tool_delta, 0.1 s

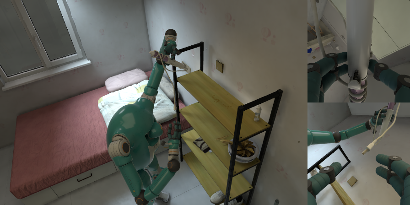R -5 958 953, 9 -53 85, 51 -71 -49, 56, tips 0 -37 145, 12 36 146, -12 36 146. L 10 624 1133, -10 22 -97, 70 -67 -23, 27, tips 0 22 145, 12 -22 146, -12 -22 147. Camera 2219, -8 63 77, 99 13 0

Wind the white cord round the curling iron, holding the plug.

R493500464504499498500t500501501i500500500m500500500 L482476460499494506485t500477489i500519493m500521493
